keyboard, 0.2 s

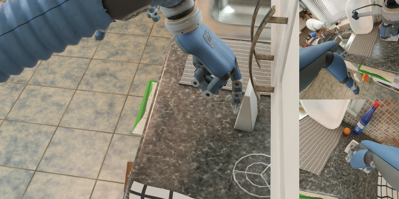R 111 796 938, -22 97 8, 91 23 -33, 0, tips 56 124 151, 50 176 193, 9 65 104, -18 60 95. L -87 696 1131, 0 100 0, -83 0 -55, 154, tips 26 17 196, 37 -167 198, 7 -168 200, -22 -169 194. Camera 1792, -2 66 75, 100 3 0

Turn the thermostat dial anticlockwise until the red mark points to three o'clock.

R> f2 w1
